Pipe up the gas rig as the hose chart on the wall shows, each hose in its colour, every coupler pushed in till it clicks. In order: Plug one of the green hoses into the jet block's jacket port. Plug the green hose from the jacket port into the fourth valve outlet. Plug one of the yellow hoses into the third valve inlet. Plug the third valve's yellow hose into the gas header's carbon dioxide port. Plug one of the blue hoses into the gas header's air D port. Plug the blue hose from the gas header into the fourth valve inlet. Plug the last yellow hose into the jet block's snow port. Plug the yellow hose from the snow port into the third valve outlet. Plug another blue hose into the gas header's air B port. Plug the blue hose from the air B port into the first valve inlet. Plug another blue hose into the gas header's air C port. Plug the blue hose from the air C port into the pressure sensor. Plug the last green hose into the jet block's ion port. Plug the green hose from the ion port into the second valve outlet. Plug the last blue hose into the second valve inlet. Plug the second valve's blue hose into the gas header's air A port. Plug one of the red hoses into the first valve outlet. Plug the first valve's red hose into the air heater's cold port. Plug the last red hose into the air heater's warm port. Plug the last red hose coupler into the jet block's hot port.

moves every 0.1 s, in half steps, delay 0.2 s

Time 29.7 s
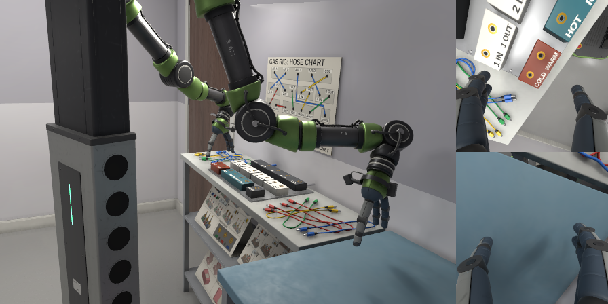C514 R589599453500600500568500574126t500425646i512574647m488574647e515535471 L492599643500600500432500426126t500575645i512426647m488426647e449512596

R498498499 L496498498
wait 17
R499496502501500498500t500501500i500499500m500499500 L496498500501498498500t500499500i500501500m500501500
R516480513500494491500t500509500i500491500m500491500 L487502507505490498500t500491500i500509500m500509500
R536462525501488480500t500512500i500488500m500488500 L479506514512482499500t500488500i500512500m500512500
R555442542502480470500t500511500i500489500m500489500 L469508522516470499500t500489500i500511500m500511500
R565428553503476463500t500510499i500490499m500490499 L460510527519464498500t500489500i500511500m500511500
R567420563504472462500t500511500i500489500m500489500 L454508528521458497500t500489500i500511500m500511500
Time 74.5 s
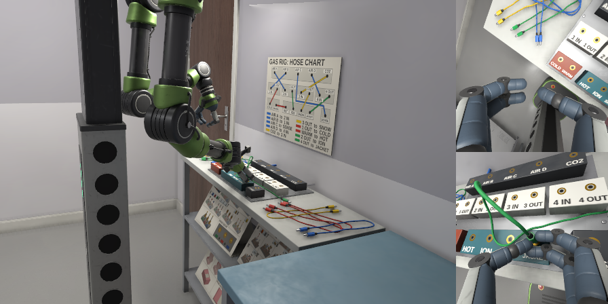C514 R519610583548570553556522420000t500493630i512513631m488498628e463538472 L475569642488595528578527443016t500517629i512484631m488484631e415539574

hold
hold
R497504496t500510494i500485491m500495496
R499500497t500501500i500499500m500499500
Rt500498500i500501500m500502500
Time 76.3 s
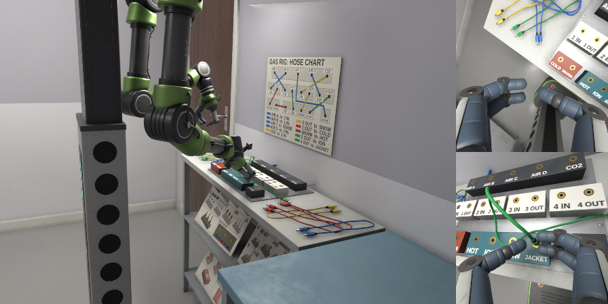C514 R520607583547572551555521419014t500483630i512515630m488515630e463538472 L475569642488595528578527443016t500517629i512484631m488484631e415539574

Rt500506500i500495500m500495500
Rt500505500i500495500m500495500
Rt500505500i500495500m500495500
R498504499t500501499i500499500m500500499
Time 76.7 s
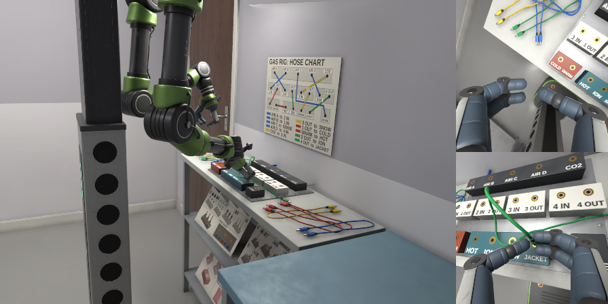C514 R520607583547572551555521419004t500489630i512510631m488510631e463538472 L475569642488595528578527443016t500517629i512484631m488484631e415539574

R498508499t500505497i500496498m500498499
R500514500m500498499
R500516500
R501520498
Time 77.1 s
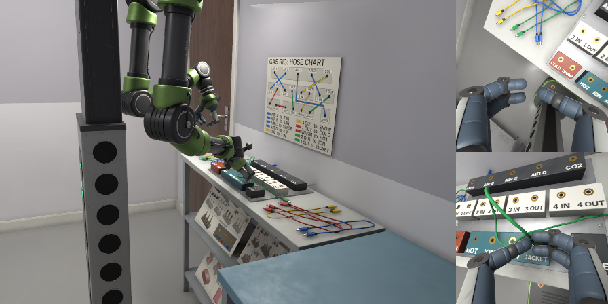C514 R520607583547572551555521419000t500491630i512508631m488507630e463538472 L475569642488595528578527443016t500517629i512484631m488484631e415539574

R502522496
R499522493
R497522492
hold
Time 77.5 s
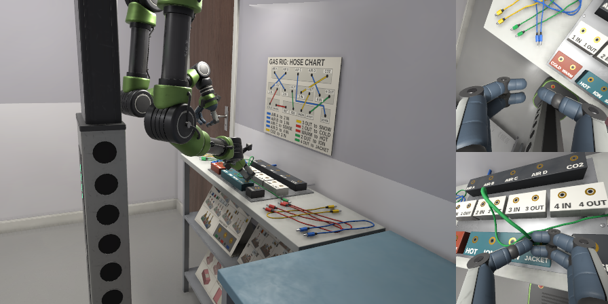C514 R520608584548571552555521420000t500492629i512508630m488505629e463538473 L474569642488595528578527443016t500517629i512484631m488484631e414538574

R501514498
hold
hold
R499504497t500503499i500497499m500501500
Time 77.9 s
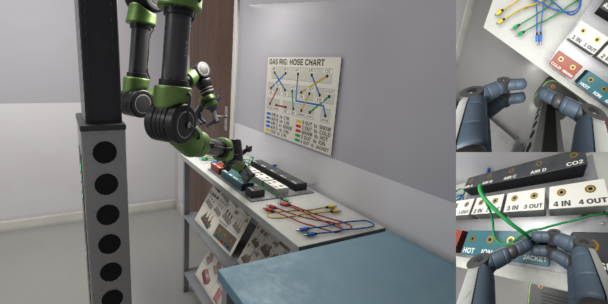C514 R520609583547571552555521420000t500492629i512508630m488505629e463539473 L474569642488595528578527443016t500517629i512484631m488484631e414539574

R497496496t500498500i500502500m500505501
R497492496t500493501i500506500m500510501
R497488496t500491501i500507500m500510501
R494478495t500492501i500507500
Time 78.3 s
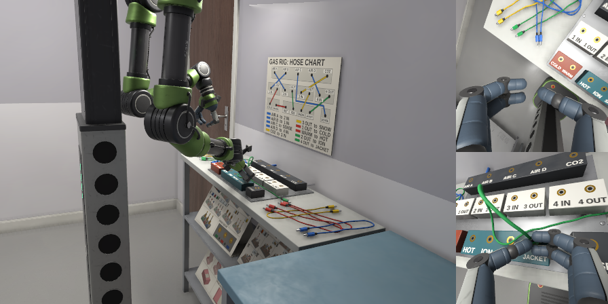C514 R520609583547572551555521419000t500491629i512509631m488507630e463539472 L475569642488595528578527443016t500517629i512484631m488484631e415539574

R488470487t500496500i500504500
R480452478
R470436467m500501500
R464414461
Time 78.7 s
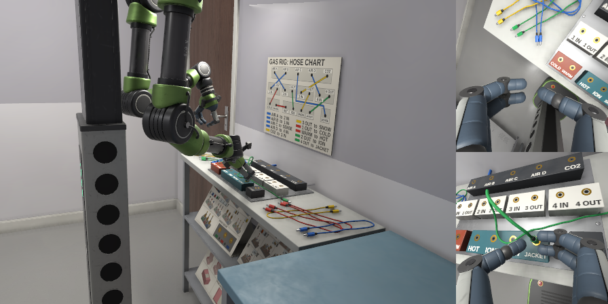C514 R519605582547572551555521419015t500483630i512516630m488515631e462538471 L475569642488595528578527443016t500517629i512484631m488484631e415539574

R464402457498498499500
R485410463490488488500
R512434468478478477500
R534462473469468468500
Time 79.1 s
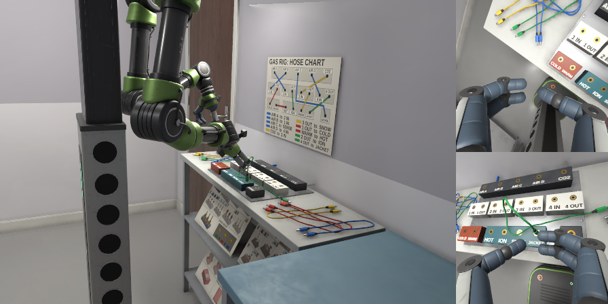C514 R513592576547572551556520420016t500483629i512516630m488516631e457536461 L475569642488595528578527443016t500517629i512484631m488484631e415539574

R544484475462466465500
R548494475459464466500
R548498475456464467500
R548498473454464467500
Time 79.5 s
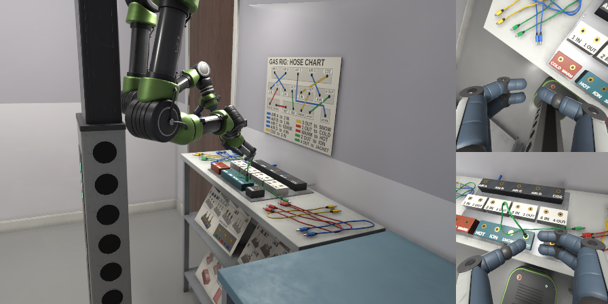C514 R518585571551572547570497429016t500483629i512516630m488516631e454535461 L475569642488595528578527443016t500517629i512484631m488484631e415539574

R547498474453466469500
R547498474452468471500
R549498474449470472500
R549500474447472475500
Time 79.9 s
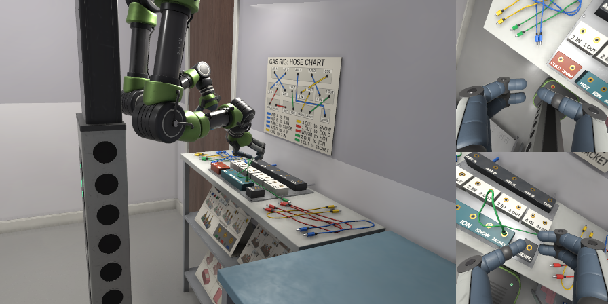C514 R527585567556573539580464452016t500483629i512516630m488516631e458537469 L475569642488595528578527443016t500517629i512484631m488484631e414539574

R551500474445474476500
R551502474443476480500
R551506474441478483500
R550516476437482491500
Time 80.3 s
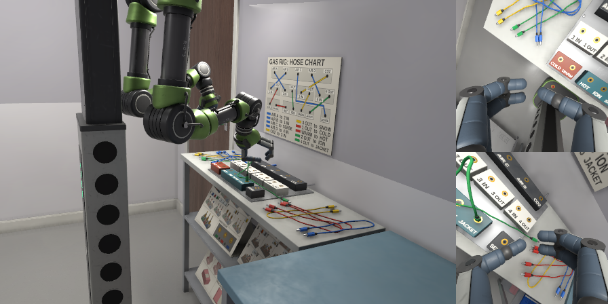C514 R535585563561575527580444476016t500483629i512516630m488516631e462539474 L475569642488595528578527443016t500517629i512484631m488484631e414539574

R548530477436488499500
R544544480436492506500
R540556482436496512500
R539566484437498517500
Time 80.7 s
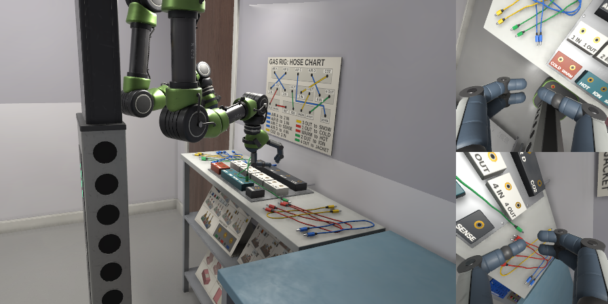C514 R544590558562578504578438508016t500483629i512516630m488516631e472540488 L475569642488595528578527443016t500517629i512484631m488484631e415539574

R537572485438500520500
R534580486441500524500
R529586488446500526500
R522584491455498526500
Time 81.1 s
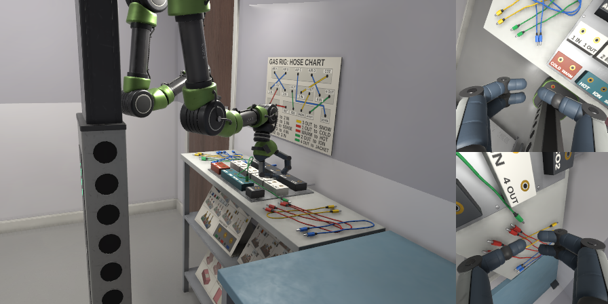C514 R551602555554581476583453529016t500483629i512516630m488516631e485537504 L475569642488595528578527443016t500517629i512484631m488484631e414539574

R513574491467498526500
R505550494481500520500
R499526493
R497510496
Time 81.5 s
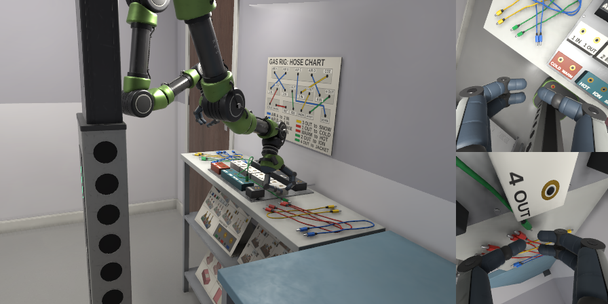C514 R554614554544580460588471538016t500483629i512516630m488516631e495531518 L475569642488595528578527443016t500517629i512484631m488484631e414539574

hold
hold
hold
hold
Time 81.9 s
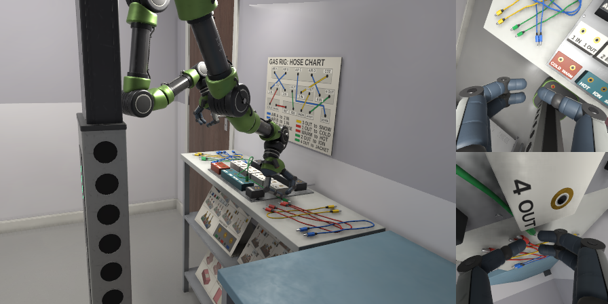C514 R554616553541581458589474538016t500483629i512516630m488516631e499528523 L475569642488595528578527443016t500517629i512484631m488484631e414539574

R503512499500512500500
R504522500500522500500
R504526502
R500524500500512500500
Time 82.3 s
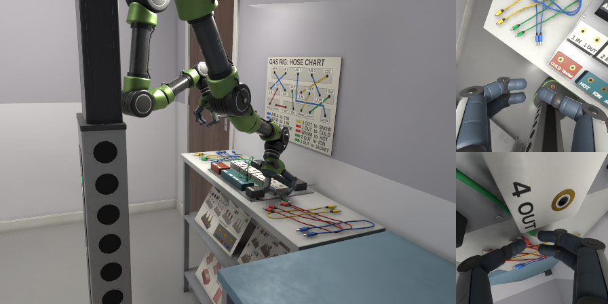C514 R554617553540581456590475535016t500483629i512516630m488516631e500527523 L475569642488595528578527443016t500517629i512484631m488484631e414539574

hold
hold
R497502496
hold
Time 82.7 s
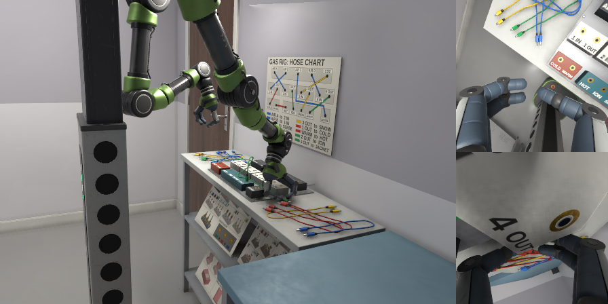C514 R554621554537580453592475529016t500483629i512516630m488516631e506521529 L475569642488595528578527443016t500517629i512484631m488484631e414539574

hold
hold
R499502497t500504501i500495500m500495500
hold
R499504497i500495500m500495500
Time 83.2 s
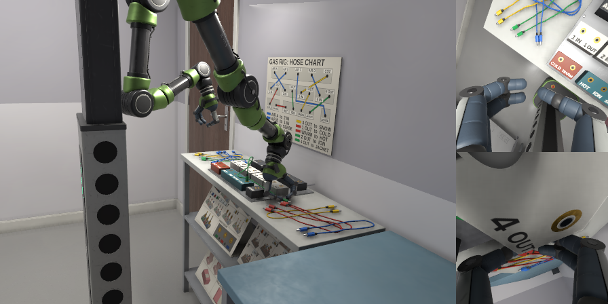C514 R554621554536581453592475529015t500484629i512516630m488516631e506521530 L475569642488595528578527443016t500517629i512484631m488484631e414539574

R499506497t500498501i500495500m500501500
Rt500498500i500495500m500501500
hold
Rt500501500i500500501m500499500
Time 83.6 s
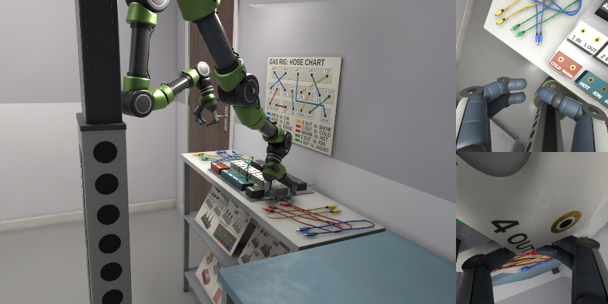C514 R555621554537581454592474528008t500487629i512511630m488514631e507520530 L474569642488595528578527443016t500517629i512484631m488484631e414538574

Rt500503499i500499500m500497499
R496506495500500500500t500505498i500498499m500496498
Rt500504499
Rt500502499i500498500m500497499
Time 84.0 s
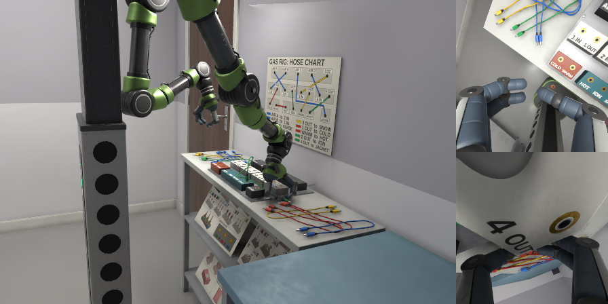C514 R555621554537581454592474528008t500487628i512511630m488514631e507520530 L475569642488595528578527443016t500517629i512484631m488484631e414539574

R497502496
R497496496
R497488496
R497476496
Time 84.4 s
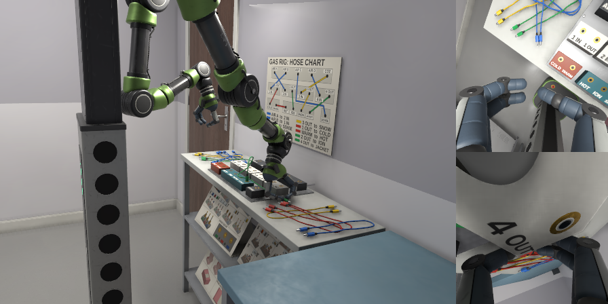C514 R555621554537581454592474528007t500488628i512511629m488513630e506521530 L475569642488595528578527443016t500517629i512484631m488484631e414539574

R497468496t500502499
R496472498t500502500
Rt500501500
R498492499
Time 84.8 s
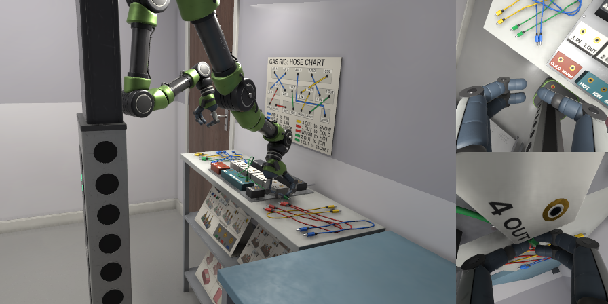C514 R554618554537581454592474528006t500488628i512511630m488511629e504524527 L475569642488595528578527443016t500517629i512484631m488484631e414539574

Rm500501500
Rt500501500
R499498497
hold
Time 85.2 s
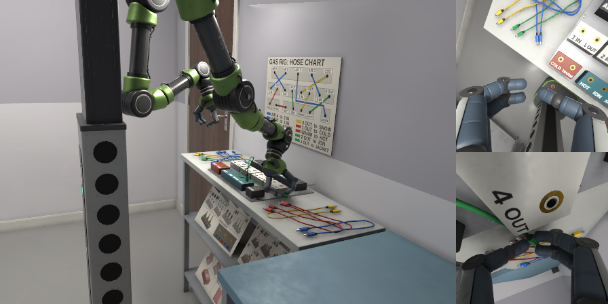C514 R554616554537581454592474528006t500488629i512511631m488511629e503525526 L475569642488595528578527443016t500517629i512484631m488484631e414539574

hold
hold
hold
R505474494505504494500t500502499i500497498m500499500
R510448489512506486500t500505497i500494497m500496499
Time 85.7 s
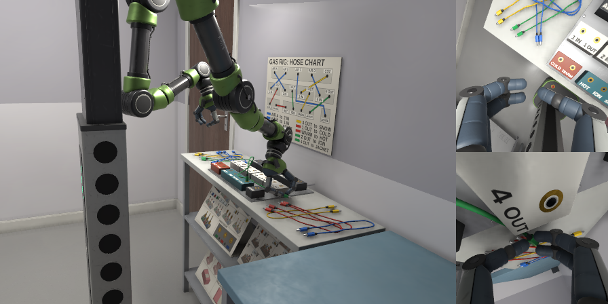C514 R554616554537581454592474528006t500488629i512511631m488512630e503525525 L475569642488595528578527443016t500517629i512484631m488484631e414539574

R515426479524506479500t500509494i500492495m500493497
R517418471534504473500t500510494i500491495m500493497
R527410455546504472500t500508495i500494497m500494497
R536402442551506474500t500506498i500495499m500495499
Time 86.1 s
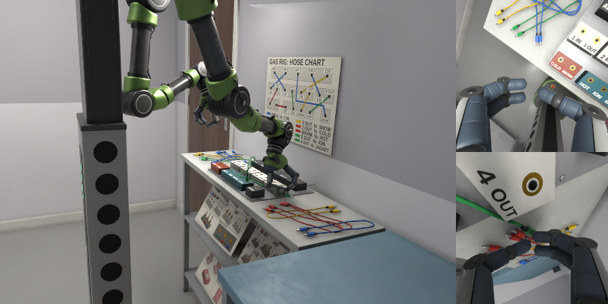C514 R556610553540581457591468525000t500492627i512507628m488509629e497530518 L475569642488595528578527443016t500517629i512484631m488484631e414539574

R552406423556512483500t500499506i500500504m500499504
R554426424547514491500t500496505i500502503m500502503
R539456446t500505497i500495498m500495498
Rt500516487i500486491m500486491
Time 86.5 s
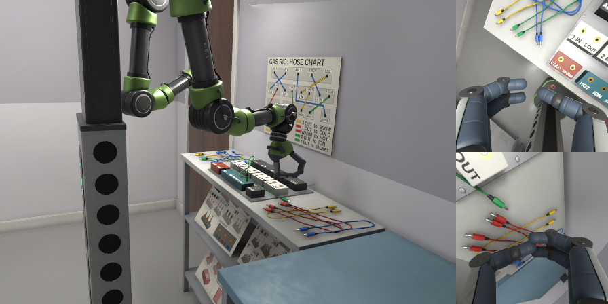C514 R561596545550584479587451510000t500497625i512504628m488505628e486537500 L475569642488595528578526443016t500517629i512484631m488484631e414539574

Rt500518484i500484489m500484489
Rt500513490i500488493m500489493
R498498499500500500500t500505498i500495498m500495498
Rt500501500i500498500m500498500
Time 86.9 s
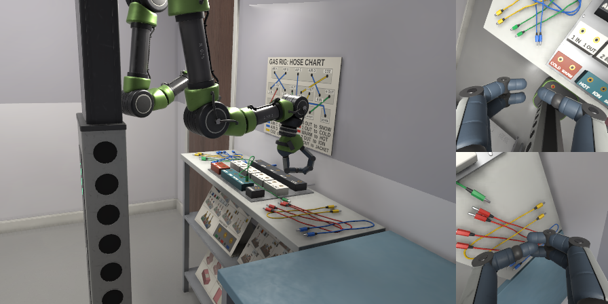C514 R567590539550585487586449500000t500500624i512501628m488502628e484538495 L475569642488595528578527443016t500517629i512484631m488484631e414539574

Rt500498502i500500501m500501501
Rt500495503i500503502m500503502
R498500499
hold
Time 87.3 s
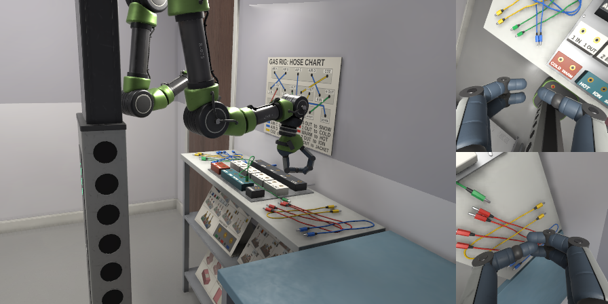C514 R566590539550585487586449500000t500499625i512502629m488502629e484538495 L475569642488595528578527443016t500517629i512484631m488484631e414539574

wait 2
Rm500501500
hold
Rt500498501
Ri500501500
hold
R498488499502500496500i500501500
R496464500503500490500t500494501i500505500m500504500
R488456510500496487500t500489502i500511501m500510501
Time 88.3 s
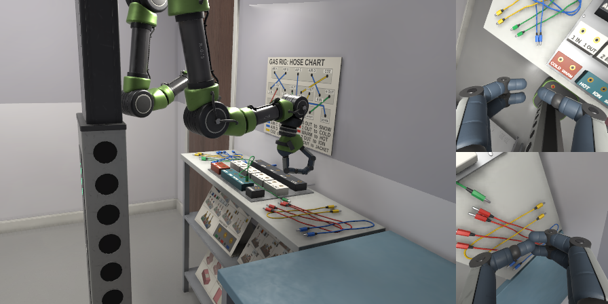C514 R566590539550585487586449500000t500495627i512504631m488505631e484538495 L475569642488595528578527443016t500517629i512484631m488484631e414539574

R472480528487488486500t500487501i500512500m500511500
R460518547471482492500t500491501
R453552557457476496500
R454570560452476502500
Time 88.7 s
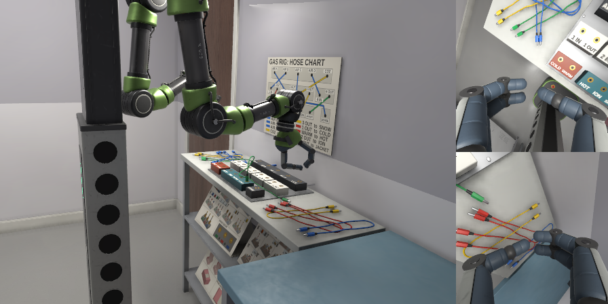C514 R565585540556582488583444502009t500486629i512513631m488512631e482539494 L475569642488595528578527443016t500517629i512484631m488484631e414539574

R457584554451480509500
R466590545452484516500t500501500i500499500
R474596534455488522500
R481594524462492526500
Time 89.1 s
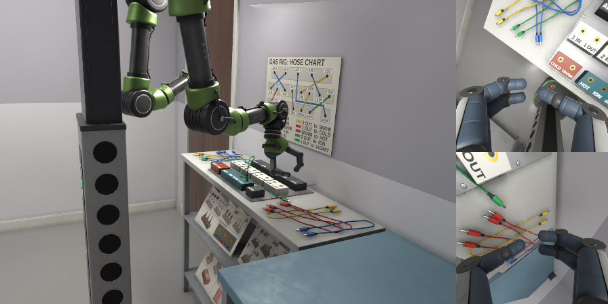C514 R557597551558577473581449529018t500482629i512517631m488516631e487536506 L475569642488595528578527443016t500517629i512484631m488484631e414539574

R486584513472496524500
R491564504483498520500
R494538499
R497518496498500508500
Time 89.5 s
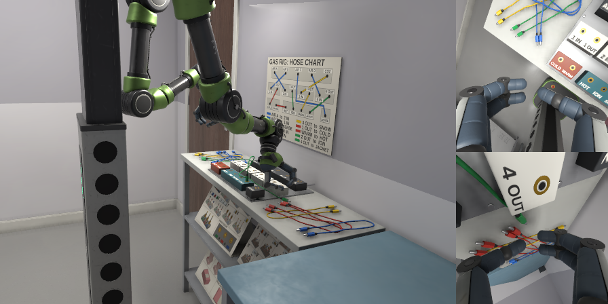C514 R555611555551576460585466541016t500483629i512516631m488516631e495531519 L475569642488595528578527443016t500517629i512484631m488484631e414539574

hold
R499500497
hold
hold
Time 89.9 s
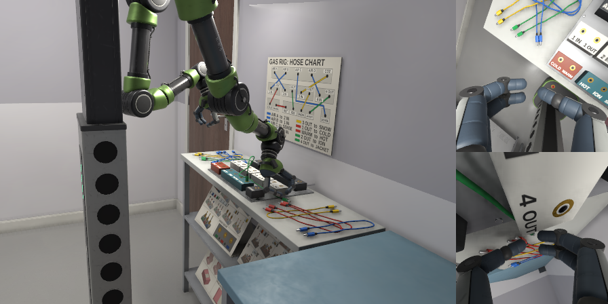C514 R554616555546577457586472542016t500483629i512516631m488516631e499527525 L475569642488595528578527443016t500517629i512484631m488484631e414539574

R501510498
R502520496
R501528494
R500526496
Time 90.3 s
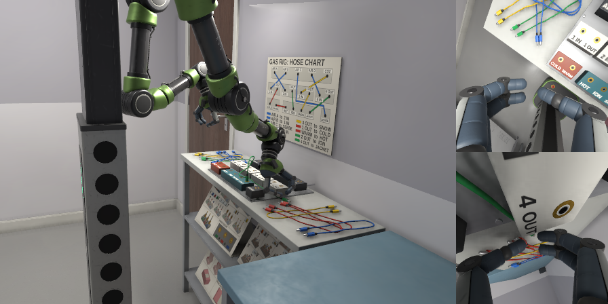C514 R554617555546578457586473542016t500483629i512516631m488516631e499527525 L475569642488595528578527443016t500517629i512484631m488484631e414539574

hold
hold
hold
Rt500499501
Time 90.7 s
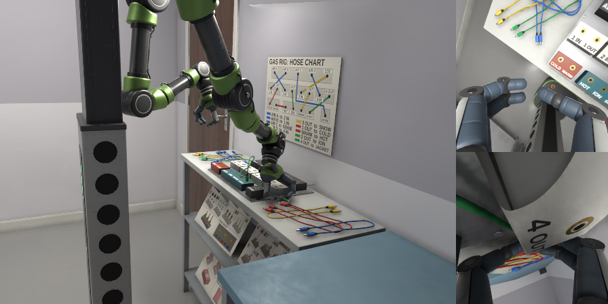C514 R554621554546578457586473542015t500484628i512516631m488516631e502524528 L475569642488595528578527443016t500517629i512484631m488484631e414539574

Rt500499502
hold
R499502497t500504501i500495500m500495500
R499504497
Rt500504501i500495500m500495500
R499504497t500504501i500495500m500495500
